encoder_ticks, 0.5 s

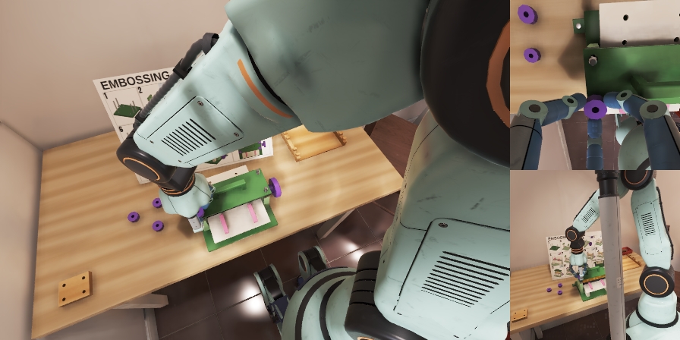R joints -42 4 125 -10 43 172, 259 238 132, 0 0 -100, -55 -84 0, 25, tips 0 -20 146, 18 10 146, -18 10 146. Torso joints 189. Base. Head -22 60. Camera 39 185 642, 46 -19 -87, -37 -93 0
1575,2098,3467,1931,2541,4003,25,0,-20,146,18,10,146,-18,10,146,189,0,0,2048,1798,2731

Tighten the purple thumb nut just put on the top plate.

1575,2094,3464,1932,2549,3428,37,0,-26,146,23,14,146,-23,13,146,189,0,0,2048,1799,2730
